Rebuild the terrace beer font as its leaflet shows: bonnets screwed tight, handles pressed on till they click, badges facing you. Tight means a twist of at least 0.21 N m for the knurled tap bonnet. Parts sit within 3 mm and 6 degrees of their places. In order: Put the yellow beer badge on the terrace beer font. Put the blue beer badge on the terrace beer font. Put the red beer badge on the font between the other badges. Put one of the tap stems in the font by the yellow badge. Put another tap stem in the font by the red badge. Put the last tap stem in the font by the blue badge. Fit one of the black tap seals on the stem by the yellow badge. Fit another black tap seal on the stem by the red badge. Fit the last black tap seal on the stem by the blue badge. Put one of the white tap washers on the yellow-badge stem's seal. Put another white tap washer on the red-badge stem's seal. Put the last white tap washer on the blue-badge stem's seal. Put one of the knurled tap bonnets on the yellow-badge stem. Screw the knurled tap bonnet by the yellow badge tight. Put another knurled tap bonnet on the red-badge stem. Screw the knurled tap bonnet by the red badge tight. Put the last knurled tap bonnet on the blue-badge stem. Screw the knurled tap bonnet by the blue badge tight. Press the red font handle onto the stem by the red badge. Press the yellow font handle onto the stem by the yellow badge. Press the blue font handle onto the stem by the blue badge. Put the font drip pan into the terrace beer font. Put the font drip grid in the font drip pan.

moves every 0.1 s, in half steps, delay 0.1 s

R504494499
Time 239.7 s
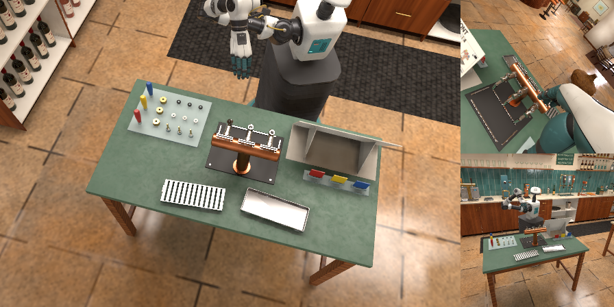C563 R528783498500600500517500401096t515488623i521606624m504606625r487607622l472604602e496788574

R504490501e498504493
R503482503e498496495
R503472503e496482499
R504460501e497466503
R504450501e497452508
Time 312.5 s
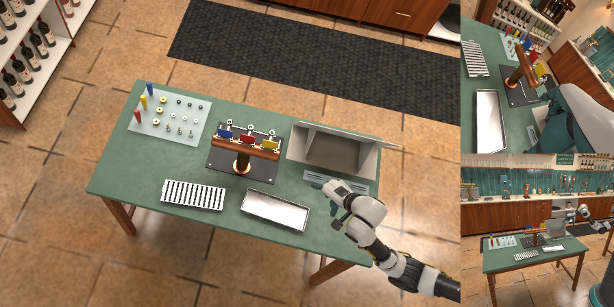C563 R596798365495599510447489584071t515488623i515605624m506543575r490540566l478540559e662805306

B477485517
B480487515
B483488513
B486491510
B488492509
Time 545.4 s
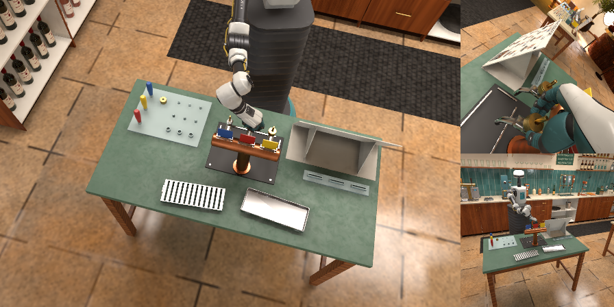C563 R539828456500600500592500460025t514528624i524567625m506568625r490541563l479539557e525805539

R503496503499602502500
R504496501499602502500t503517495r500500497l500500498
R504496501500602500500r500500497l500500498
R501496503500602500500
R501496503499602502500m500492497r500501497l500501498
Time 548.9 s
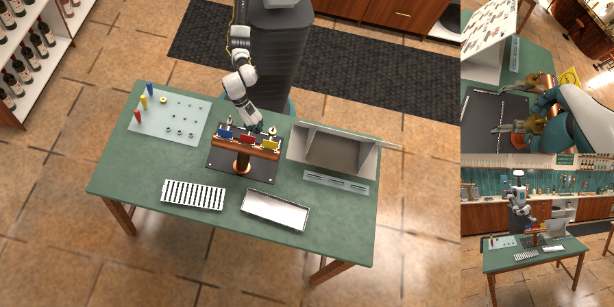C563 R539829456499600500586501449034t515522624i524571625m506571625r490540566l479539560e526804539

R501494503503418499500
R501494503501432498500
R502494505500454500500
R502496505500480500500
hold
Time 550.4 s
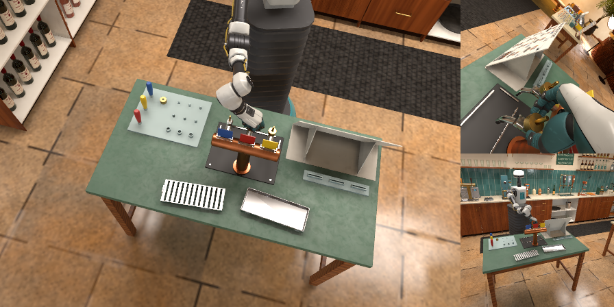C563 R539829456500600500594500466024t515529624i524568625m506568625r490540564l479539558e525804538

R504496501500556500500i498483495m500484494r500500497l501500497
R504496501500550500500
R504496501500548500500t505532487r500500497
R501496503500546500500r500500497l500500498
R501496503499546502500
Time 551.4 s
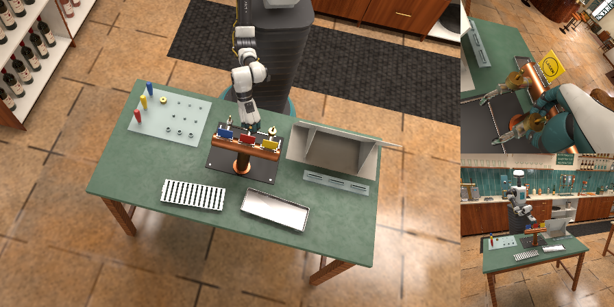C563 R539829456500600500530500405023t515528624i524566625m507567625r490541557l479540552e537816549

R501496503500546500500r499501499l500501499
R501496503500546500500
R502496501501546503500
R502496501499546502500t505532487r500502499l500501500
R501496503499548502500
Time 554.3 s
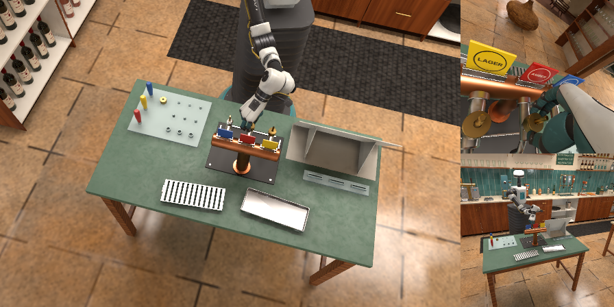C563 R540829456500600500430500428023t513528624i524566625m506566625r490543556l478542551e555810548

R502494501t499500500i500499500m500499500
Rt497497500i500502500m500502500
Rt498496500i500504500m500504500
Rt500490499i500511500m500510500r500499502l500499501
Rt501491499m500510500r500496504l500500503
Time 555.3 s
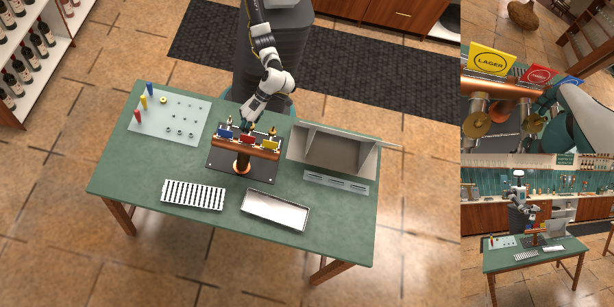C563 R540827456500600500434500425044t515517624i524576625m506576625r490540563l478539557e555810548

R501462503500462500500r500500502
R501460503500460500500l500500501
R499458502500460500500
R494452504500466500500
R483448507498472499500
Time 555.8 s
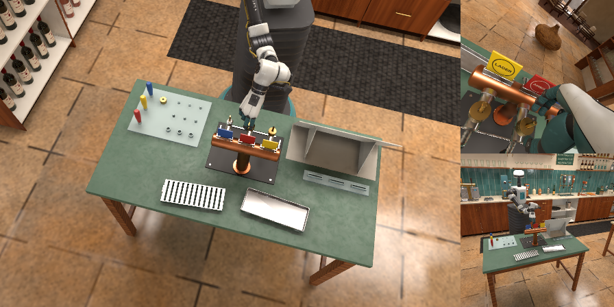C563 R540818456500600500462500408042t515518624i524575625m506575625r490540566l479539559e551810546

R451458515500478500500
R418476523500478500500
R395498527500478500500
R392516530503478499500
R393528533503478499500
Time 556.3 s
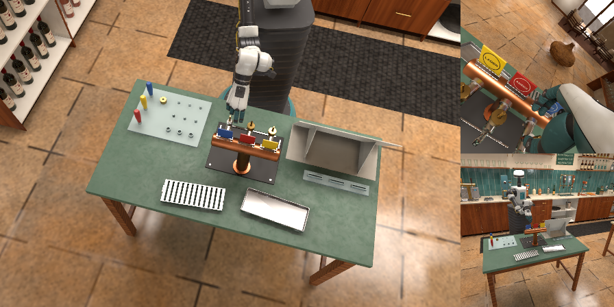C563 R521812460500600500482500402042t515518624i524575625m506575625r490540566l478539559e528814546

R397536534503478499500
R401540536502480501500
R405542537502480501500
R408546540503482499500
R409550543501482498500
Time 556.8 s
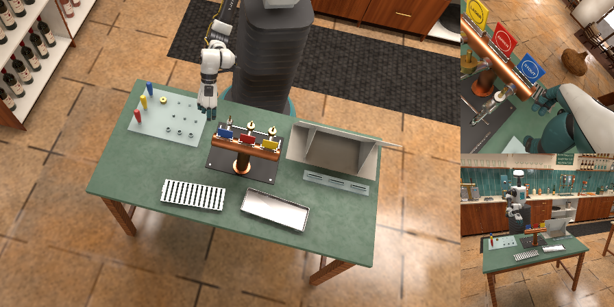C563 R494824469500600503502503400042t515518624i524575625m506575625r490540566l478539559e493816562

R412552546500484500500
R413556550500484500500
R418556554500484500500
R421556557498486499500
R424558561498486499500
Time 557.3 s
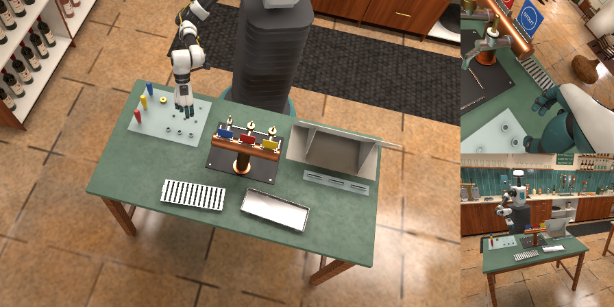C563 R471839482499600503516504401042t515518624i524575625m506575625r490540566l478539559e466803585

R427560566498488499500
R430560569496488499500
R437558571496488499500
R442560575498490499500
R450558578498492499500
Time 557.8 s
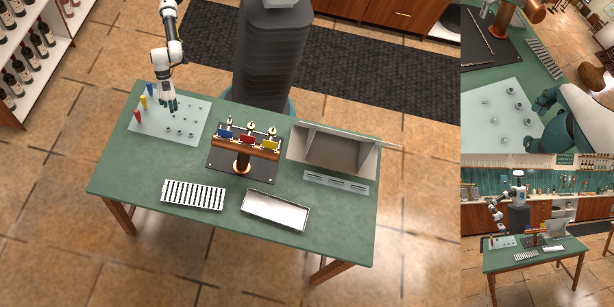C563 R452855499500600501528501404042t515518624i524575625m506575625r490540566l478539559e451778598

R456554578498492499500
R464548572500492500500
R476542564500494500500
R484538558500494500500
R492530542
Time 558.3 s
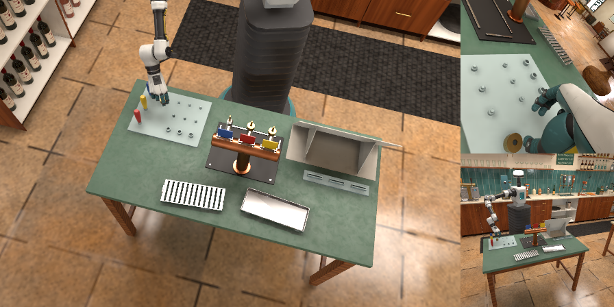C563 R441870517500600500534500406042t515518624i524575625m506575625r490540566l478539559e448766596

R501524522
R504514506
hold
hold
hold
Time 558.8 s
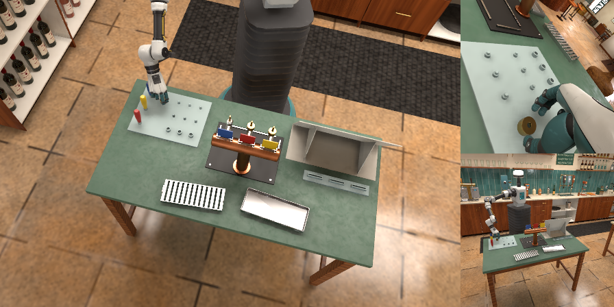C563 R441875521500600500535500406042t515518624i524575625m506575625r490540566l478539559e449773600

hold
hold
R504496499
hold
hold
hold
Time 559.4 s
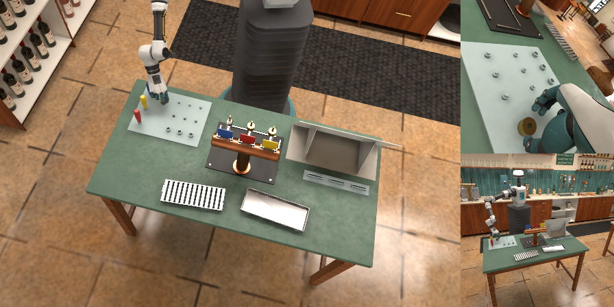C563 R441875521500600500535500406042t515518624i524575625m506575625r490540566l478539559e449773600

hold
R502500501
R502502501
R502506501
R502506501
R502508501
R504508501
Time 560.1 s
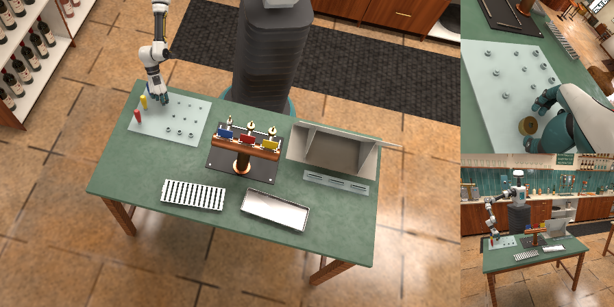C563 R441877521500600500535500406042t515518624i524575625m506575625r490540566l478539559e451779602

R502508501
R502508501
R504508499
R504508499
hold
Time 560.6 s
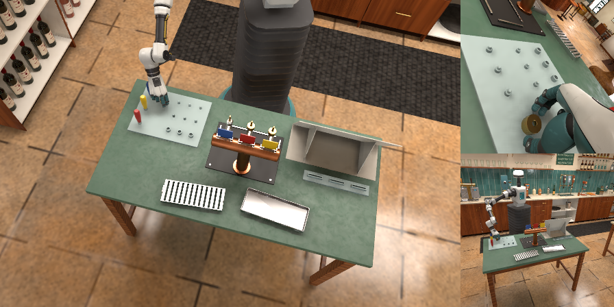C563 R441880521500600500535500406042t515518624i524575625m506575625r490540566l478539559e452785604

R502500501
hold
hold
Rt500503500i500496500m500497500
Rt500504500i500495500m500495500
Ri500495500
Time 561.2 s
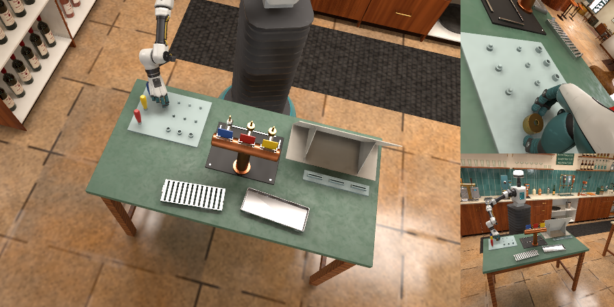C563 R441881521500600500535500406039t515520624i524573625m506574625r490540566l478539559e453785604

Rt500504500i500495500m500495500
Rt500503500i500495500m500495500
Rt500503500i500495500m500495500
Rt500503500i500495500m500495500
Rt500499500i499500500m500495500
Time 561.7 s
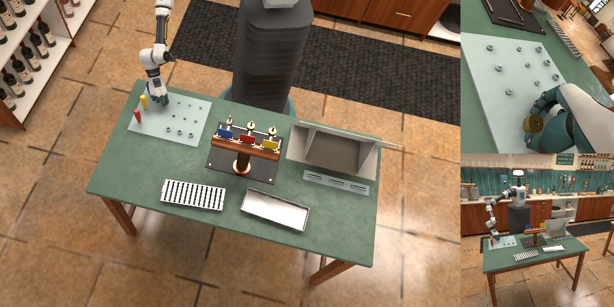C563 R441881521500600500535500406028t515524624i524567626m506567625r490540566l478539559e453785604

Rt500502500i500498500m500499500
Rt500509498i499495498m500497498r500500498l501500499
Rt501517496i499492497m500495497r500500497l501500497
Rt501513497i499494498m500496498
R504492499t501513498i499494499m500495499r500500497
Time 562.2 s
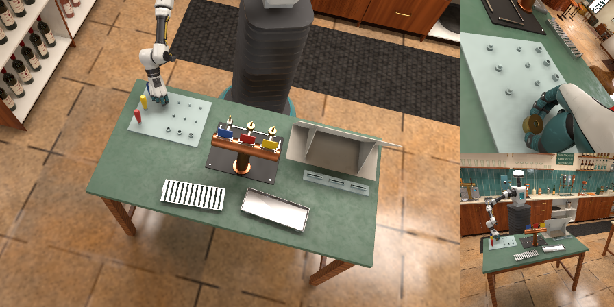C563 R440881521500600500535500406025t515525624i524565625m506565625r490540564l479539558e453785604

R504478499i499493499r500500497l501500498
R506462494t501513497m500494498l501501498
R518442472i499492498r500500497l500500498
R535426453t501514496l500500498
R549420437t501516496i499491497m499493497r500501497l500500498
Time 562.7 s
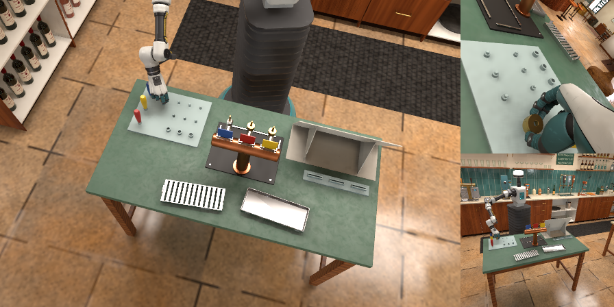C563 R443872517500600500535500406025t515525624i524565626m506565625r490540560l479540554e449771599

R559424434t502517495m499492497l500501498
R568426432498500499500r500501498l500501498
R573428436
R575432441r499501499l500501499
R579430443
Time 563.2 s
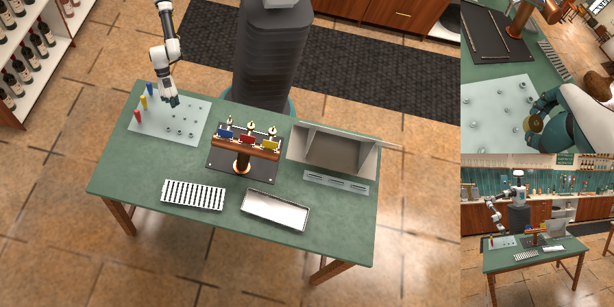C563 R459854500500600500536500407024t516526624i524565625m506565625r490541557l479540552e450777597

R583432448
R587430452t501516496r500501499
R585430455
R585428457
R583428461
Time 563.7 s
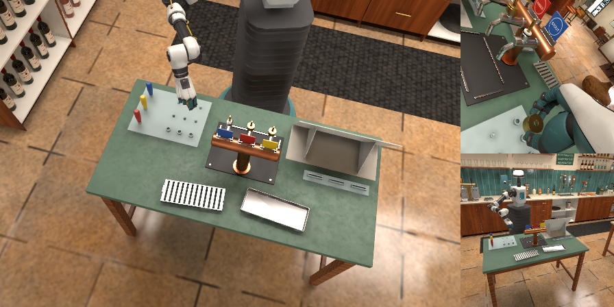C563 R480836487500600499535499406024t516526624i524565625m506565625r490542556l478541551e464801587

R583426463
R578428465502500501500
R567434470
R550450479
R529466489
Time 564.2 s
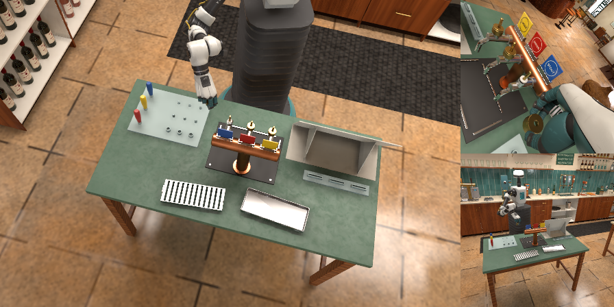C563 R500818478500600500535500406024t516526624i524565625m506565625r490542556l478541551e486813566

R514482496
hold
R501496503
hold
B501501499
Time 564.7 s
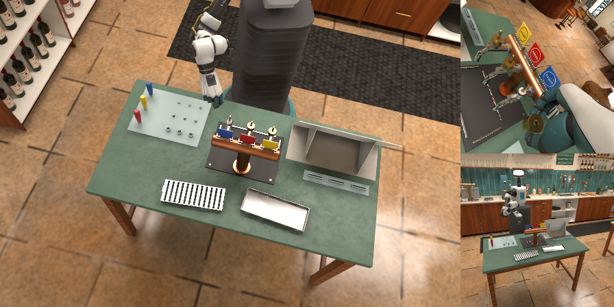C563 R502816477500600500535500406024t516526624i524565625m506565625r490542556l478541551e488813563

B506507489
B514517474
Rt500516495m501493497 B519524465
B517522468
B510512482
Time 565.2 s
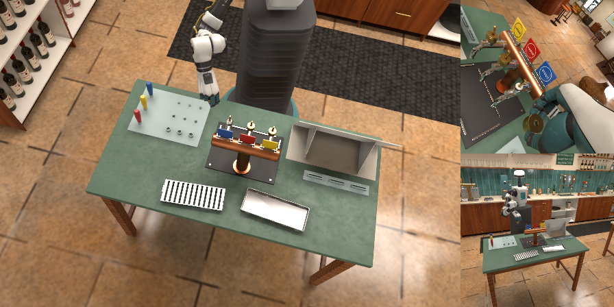C563 R500816478500600500528500404024t516526624i524565625m506565625r490542556l478541551e494814565

hold
hold
hold
hold
hold
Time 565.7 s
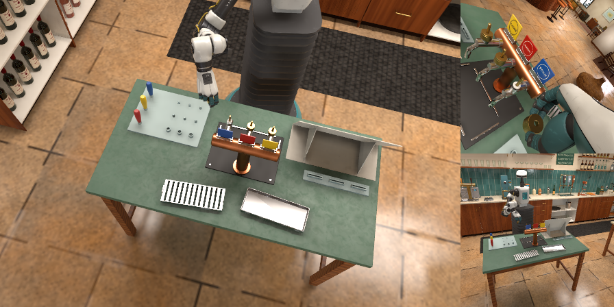C563 R497816479500600500526500403024t515526624i524565625m507565625r490542556l478541551e493813566

hold
hold
hold
hold
hold
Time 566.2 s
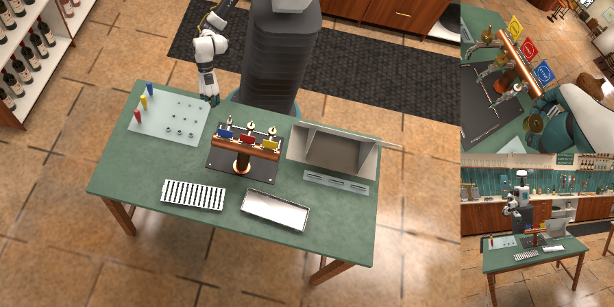C563 R499816478500600500526500404024t515526624i524565625m507565625r490542556l478541551e493813565

R509488499500490500500
R515480493500480500500
R519472488500472500500
R519470488500468500500t502516496i498491498
R520468486500466500500
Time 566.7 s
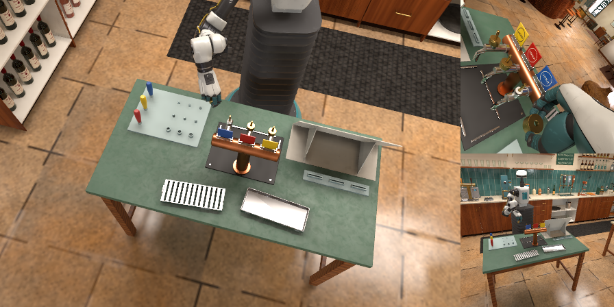C563 R501812476500600500541500409024t515526624i524565625m507565625r490542556l478541551e494810560

R522470486500464500500
R524470485498464499500
R525472483498464499500
R525476481500464500500
R528480480500464500500
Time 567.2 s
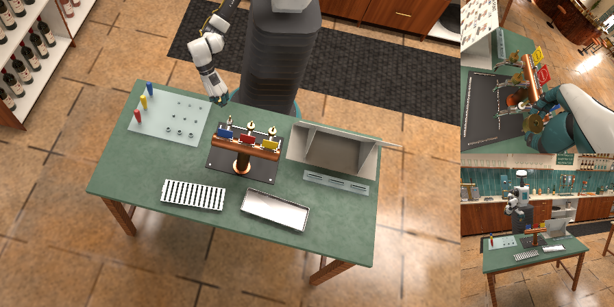C563 R507806471500600500568500427024t516525624i524565626m507565625r490542556l478541551e500804548

R531484479500464500500
R531490479500464500500
R531498479500464500500
R529506478499466502500
R527514482497466501500
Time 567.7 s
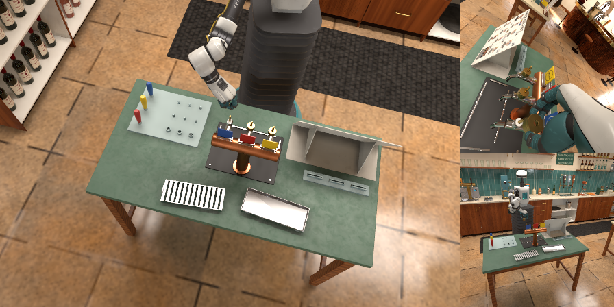C563 R514804465500600500588500453024t516525624i524565626m507565625r490542556l478541551e509797538

R524520485498466499500
R516524491500470500500
R510526497500478500500
R504524501
R501520503500496500500
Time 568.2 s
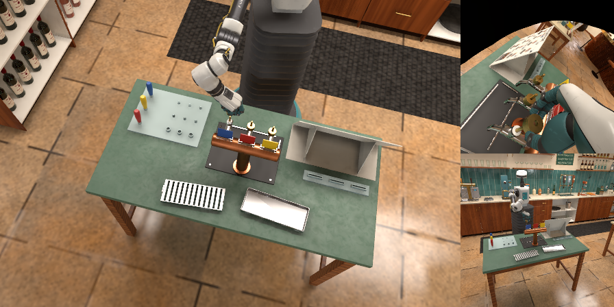C563 R518811462501600500597500476024t516525624i524565626m507565625r490542556l478541551e514794534

R501510503
hold
hold
hold
R503486503499508502500
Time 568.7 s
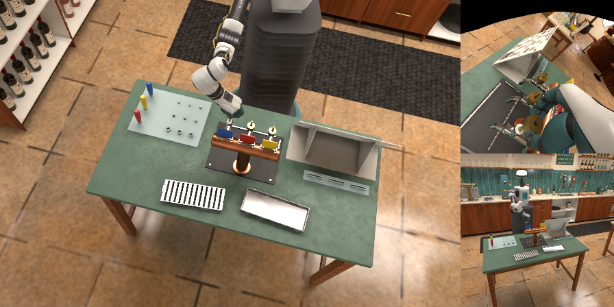C563 R518814462500600500597500477024t516525624i524565626m507565625r490542556l478541551e514794534

R503478503499516502500
R504474501500526500500
R505474498500534500500
R506474496500538500500
R506474496498538499500
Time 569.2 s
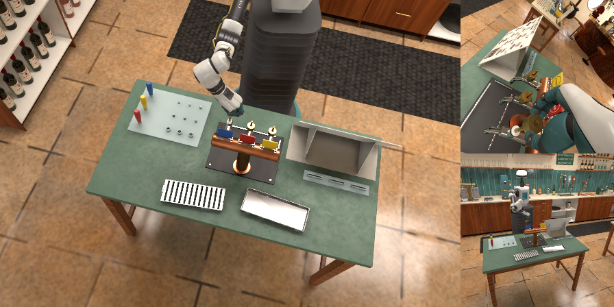C563 R518808461500600500589500454024t516525624i524565626m507565625r490542556l478541551e514797536

R506476494498538499500
R509478493500538500500
R509478493500540500500
R509478493500538500500
R509478493499540502500
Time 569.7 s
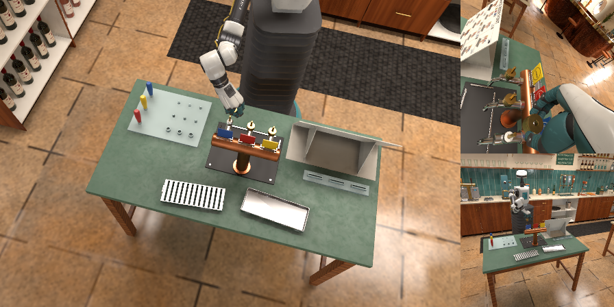C563 R520803458500600500567500426024t516525624i524565626m507565625r490542556l478541551e517800537

R510480491499538502500
R510482491500538500500
R510480491500538500500
R510480491500538500500
R510482489499538502500
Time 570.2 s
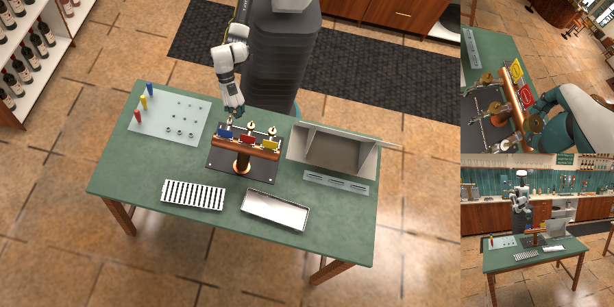C563 R522799455501600500537500407024t516525624i524565626m507565625r490542556l478541551e525801536

R510484489499540502500
R510484489500540500500
R510482491500538500500
R510482491499536502500
R509486493499530502500
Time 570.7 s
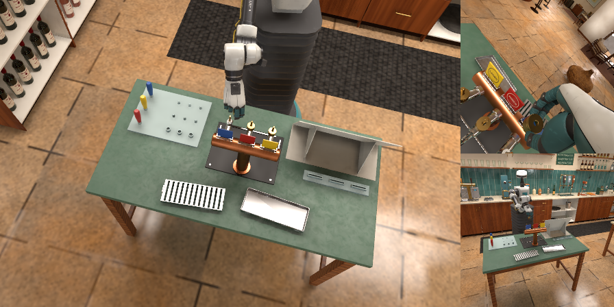C563 R523796452500600500503500400024t516525624i524565626m507565625r490542556l478541551e535800533

R508490494500522500500
hold
hold
R501496503499500502500
hold
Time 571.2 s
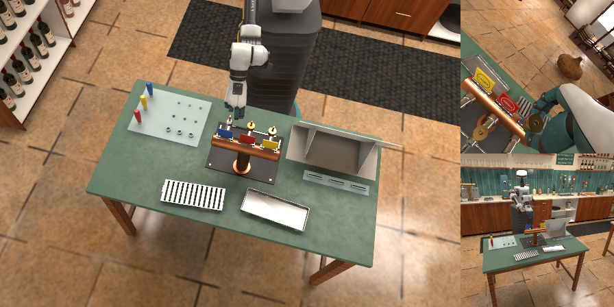C563 R524795451500600499493499400024t516525624i524565626m507565625r490542556l478541551e538799532

hold
R503496503
hold
hold
R502498505
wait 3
